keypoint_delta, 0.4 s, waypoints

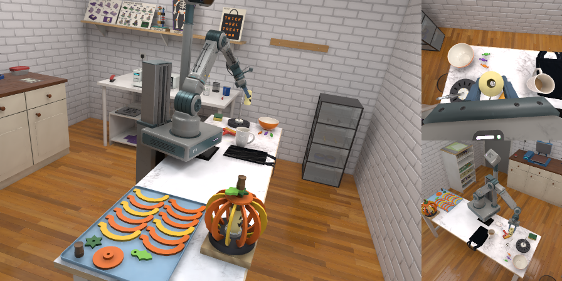R 300 465 1976, 56 83 -7, -10 -1 -99, 42. Base. Camera 738, 4 38 92, 99 -11 0

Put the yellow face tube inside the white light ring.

R495477647475506526501510546 B500500500
